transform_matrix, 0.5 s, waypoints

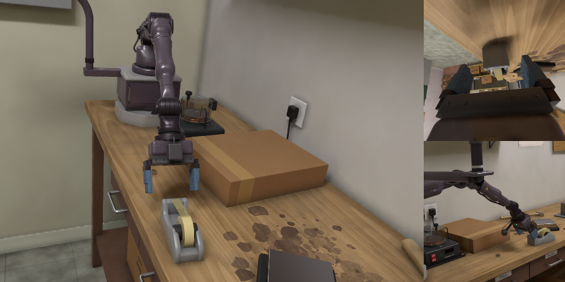R 640 -114 71, 52 -5 -85, 9 100 0, 94. Camera 1310 -374 497, -82 42 -39, 40 91 13
matrix: -0.846 0.094 0.525 0.640 0.079 0.996 -0.051 -0.114 -0.527 -0.002 -0.850 0.071; gripper: 0.094

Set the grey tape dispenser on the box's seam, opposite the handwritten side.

matrix: -0.742 0.094 0.664 0.683 0.068 0.996 -0.065 -0.116 -0.667 -0.003 -0.745 0.032
